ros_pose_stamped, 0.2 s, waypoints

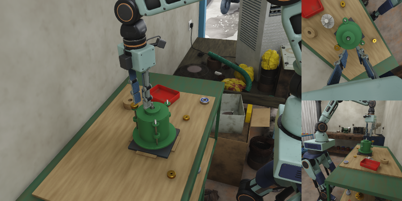R 513 132 220, -1 0 -100, -91 41 1, 35. Base. Camera 203 735 683, 35 -75 -57, -92 -37 -7
pose: {position: {x: 0.5134, y: 0.1321, z: 0.2199}, orientation: {x: 0.544, y: -0.839, z: -0.003, w: 0.003}}
gripper: {position: 0.0351}
base: {forward: 0.0000, left: 0.0000, turn_left: 0.000}

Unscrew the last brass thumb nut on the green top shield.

pose: {position: {x: 0.5465, y: 0.1066, z: 0.2208}, orientation: {x: 0.338, y: -0.941, z: 0.001, w: -0.001}}
base: {forward: -0.0001, left: 0.0002, turn_left: 0.000}
